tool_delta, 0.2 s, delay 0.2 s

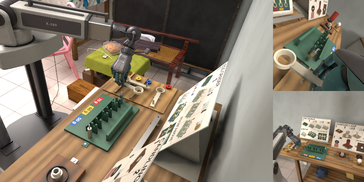R -14 587 816, 1 100 0, -45 0 -90, 15, tips 15 32 122, 24 62 123, 6 62 122, -8 30 73, -17 31 64. Base. Camera 658, 6 61 79, 100 -9 0

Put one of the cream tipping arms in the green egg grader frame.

R536537457496499446485t501514495i499493498m500492497r500498494l501499496 B500500500
